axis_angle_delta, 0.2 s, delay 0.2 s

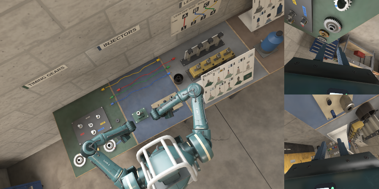R 348 -246 155, 0 -76 -65, 97 -16 19, 37. L 351 251 155, -4 75 -66, -96 -21 -19, 36. Base. Camera 104 -55 1535, 31 -2 -95, -47 -87 -14

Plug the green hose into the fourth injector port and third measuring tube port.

right position: 0.0 0.0 0.0
left position: 0.0 0.0 0.0
base: 2.9 -5.6 -0.8
